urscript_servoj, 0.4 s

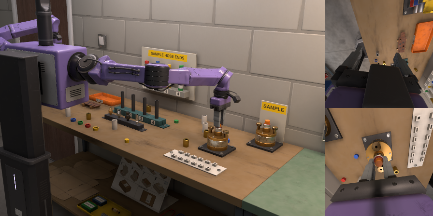R joints 134 87 37 69 -55 -100 -71, 410 -677 130, -1 0 -100, -99 15 1, 26. L joints 153 78 45 111 61 128 -133, 420 386 307, 0 0 -100, 89 -46 -1, 94. Torso joints 779. Base. Camera -957 -1215 646, 81 50 -30, 53 -85 2
servoj([2.3474, 1.5261, 0.6441, 1.1984, -0.9552, -1.7396, -1.2308]) # right
rq_move(186) # right
servoj([2.6730, 1.3638, 0.7865, 1.9458, 1.0578, 2.2418, -2.3265]) # left
rq_move(0) # left
set_torso([0.779])
set_base([0.000, 0.000, 0.0000])

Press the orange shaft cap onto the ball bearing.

servoj([2.3682, 1.5442, 0.6591, 1.2113, -0.9676, -1.7675, -1.2150]) # right
rq_move(169) # right
set_base([0.000, 0.000, 0.0005])
